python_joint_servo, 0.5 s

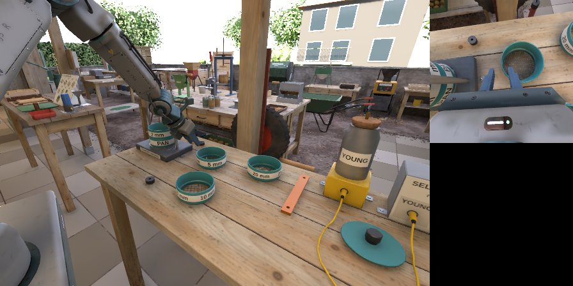R joints -45 41 -21 107 72 -1 132, 624 265 95, 59 10 -80, 16 -99 0, 30. Torso joints 582. Base. Camera 220 -355 408, 58 71 -40, 77 -64 -1
arm.servo_j([-0.788, 0.716, -0.363, 1.864, 1.263, -0.009, 2.297])
arm.gripper.move(0.030)
torso.move(0.582)
base.move(0.000, 0.000, 0.000)

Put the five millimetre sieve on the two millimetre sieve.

arm.servo_j([-0.644, 0.844, -0.217, 1.736, 1.227, -0.063, 2.285])
